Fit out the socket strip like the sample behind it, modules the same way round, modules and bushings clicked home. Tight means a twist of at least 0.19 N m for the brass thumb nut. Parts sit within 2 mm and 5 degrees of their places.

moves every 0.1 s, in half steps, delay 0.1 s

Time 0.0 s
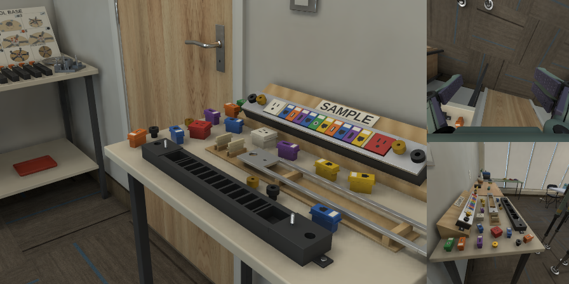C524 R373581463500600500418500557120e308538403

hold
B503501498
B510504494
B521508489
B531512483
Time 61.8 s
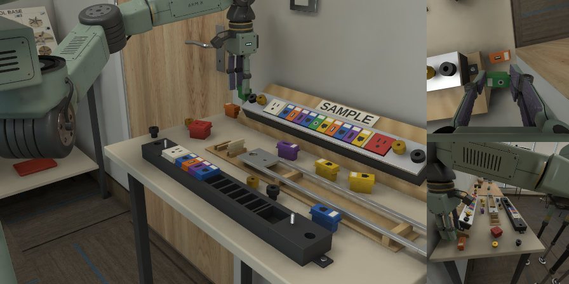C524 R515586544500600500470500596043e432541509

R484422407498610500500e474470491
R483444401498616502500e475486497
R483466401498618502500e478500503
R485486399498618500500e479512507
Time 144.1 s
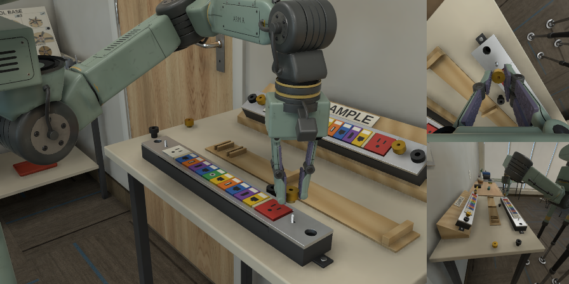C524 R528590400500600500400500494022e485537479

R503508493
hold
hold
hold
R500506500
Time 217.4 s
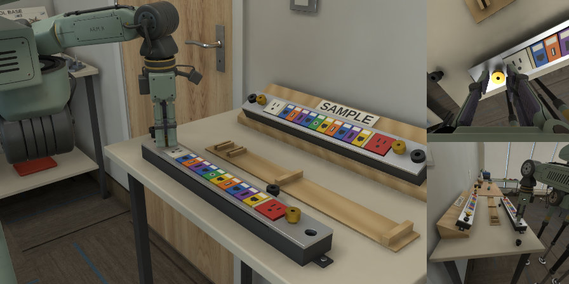C524 R470597475500600501539501408032e386549504

R498500500498378500500e481434469
R500498500500378500500e487456478
R500498498500378500500e493476487
R500500500500374498500e497494495
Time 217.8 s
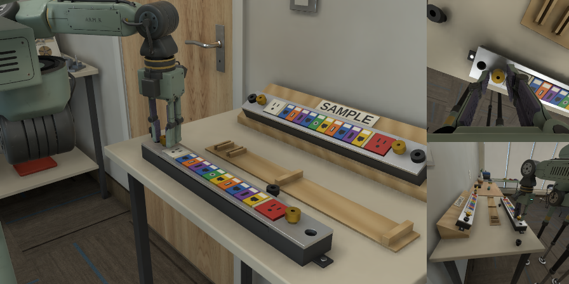C524 R470597474500600500592500462032e384540500

R500500500500376500500e498502502
R500500500500376500500e500500500
R502500500500376500500e497492497
R500500500500374500500e500500500
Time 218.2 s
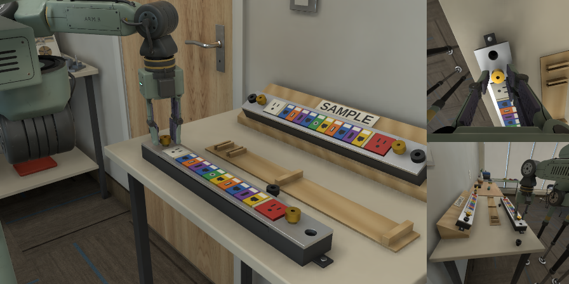C524 R470597474500600500587500549032e383539499

R500500500498378500500e500504502
R502502500498376500500e500496498
R502500500500376500500e500496498
R500498500500376500500e500502500
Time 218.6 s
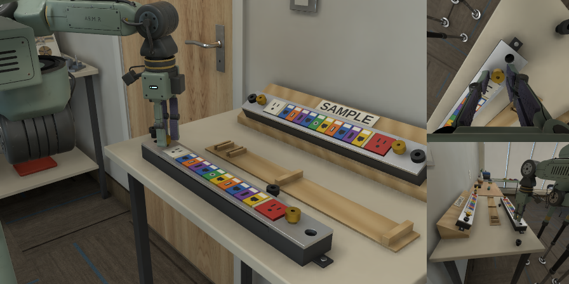C524 R470597474500600499517501599032e383538499

R500500500500376500500e501508504
R500500500500374500500e500500500
R502500500500376500500e500502502
R500500500500374500500e500502502
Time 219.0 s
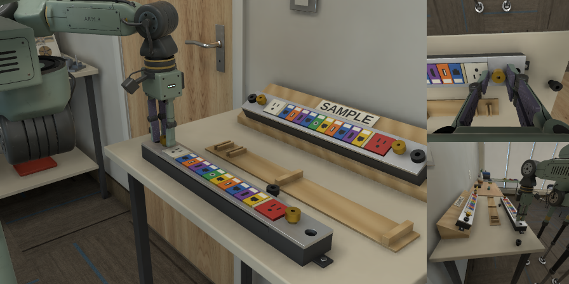C524 R471597474500600500434500575032e383539499

R500500500500374500500e500496498
R500500502500382500480e500500500
R500500502500424500500
hold
